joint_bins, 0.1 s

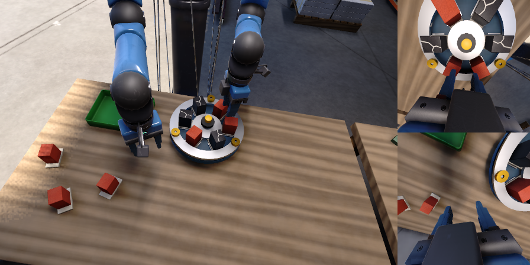R joints -10 19 84 0 -102 168, 543 -133 146, 0 0 -100, -38 93 0, 57. L joints -16 -2 112 0 -110 -66, 402 126 156, 0 0 -100, -99 -15 0, 38. Torso joints 825. Base. Camera 838 -37 673, -54 9 -83, 4 100 8

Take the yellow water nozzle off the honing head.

128 128 128 128 128 128 155 119 132 122 127 131 126 103 128 128 128 128
